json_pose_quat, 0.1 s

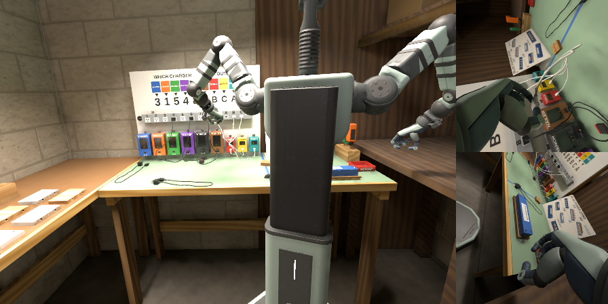R 333 -380 173, 0 0 -100, 42 91 0, 14, tips 14 21 90, 14 58 91, 5 37 62, -9 33 55. L 333 500 276, 46 44 -77, -69 72 0, 6, tips 15 -25 91, 15 -50 93, 6 -38 53, -9 -37 47. Base. Camera -820 -64 447, 89 38 -25, 38 -92 -5
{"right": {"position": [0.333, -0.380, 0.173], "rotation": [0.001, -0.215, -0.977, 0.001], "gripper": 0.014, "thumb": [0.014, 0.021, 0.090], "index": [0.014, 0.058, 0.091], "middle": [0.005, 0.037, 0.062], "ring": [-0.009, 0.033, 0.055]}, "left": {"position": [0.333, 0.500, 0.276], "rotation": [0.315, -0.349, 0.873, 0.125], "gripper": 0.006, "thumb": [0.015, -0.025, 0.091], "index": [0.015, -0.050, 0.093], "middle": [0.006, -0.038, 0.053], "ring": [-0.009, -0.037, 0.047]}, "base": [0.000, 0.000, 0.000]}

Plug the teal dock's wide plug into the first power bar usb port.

{"right": {"position": [0.333, -0.379, 0.173], "rotation": [0.000, -0.215, -0.977, 0.001], "thumb": [0.014, 0.020, 0.091]}, "left": {"position": [0.369, 0.497, 0.294], "rotation": [0.319, -0.277, 0.901, 0.097], "gripper": 0.000, "thumb": [0.016, -0.038, 0.084], "index": [0.018, -0.036, 0.084]}}
